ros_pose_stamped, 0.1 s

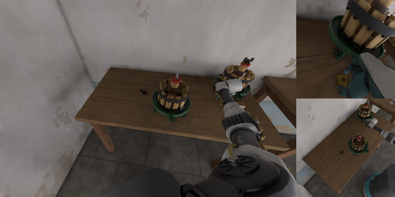R 391 -796 39, 16 5 -99, 21 -98 -1, 17, tips 15 23 124, 15 67 125, 6 44 65, -10 41 58, -22 40 53. Base. Head -26 43. Camera 95 -43 632, 61 -32 -72, -44 -90 2
pose: {position: {x: 0.3915, y: -0.7960, z: 0.0390}, orientation: {x: -0.991, y: -0.104, z: -0.083, w: 0.014}}
gripper: {position: 0.0173}
thumb: {thumb_x: 0.0150, thumb_y: 0.0231, thumb_z: 0.1241}
index: {index_x: 0.0152, index_y: 0.0670, index_z: 0.1255}
middle: {middle_x: 0.0065, middle_y: 0.0439, middle_z: 0.0651}
ring: {ring_x: -0.0099, ring_y: 0.0406, ring_z: 0.0580}
little: {little_x: -0.0217, little_y: 0.0405, little_z: 0.0527}
base: {forward: 0.0000, left: 0.0000, turn_left: 0.000}
head: {pan: -0.453, tilt: 0.751}

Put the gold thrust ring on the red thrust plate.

pose: {position: {x: 0.4022, y: -0.7751, z: 0.0696}, orientation: {x: -0.986, y: -0.142, z: -0.073, w: 0.037}}
gripper: {position: 0.0023}
thumb: {thumb_x: 0.0156, thumb_y: 0.0320, thumb_z: 0.1223}
index: {index_x: 0.0163, index_y: 0.0577, index_z: 0.1234}
middle: {middle_x: 0.0065, middle_y: 0.0448, middle_z: 0.0626}
ring: {ring_x: -0.0099, ring_y: 0.0412, ring_z: 0.0569}
little: {little_x: -0.0215, little_y: 0.0410, little_z: 0.0516}
head: {pan: -0.452, tilt: 0.752}
